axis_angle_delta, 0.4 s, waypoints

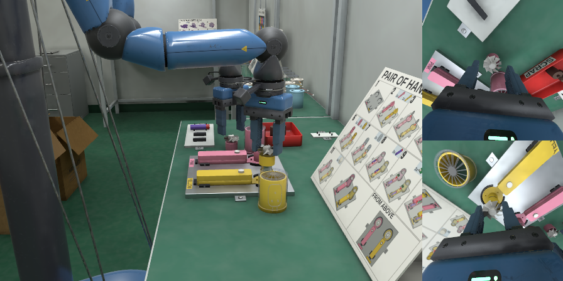R 521 -131 897, 0 0 -100, -86 51 0, 42. L 435 129 863, 0 -1 -100, 77 63 0, 58. Base. Camera 462 -999 1201, -7 95 -31, 100 7 -2

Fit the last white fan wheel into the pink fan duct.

right position: 0.0 0.0 -0.3; gripper: 3.0
left position: 0.0 0.0 0.0; rotation: 0.17 -0.24 0.96 0.2
base: 0.0 0.0 0.0
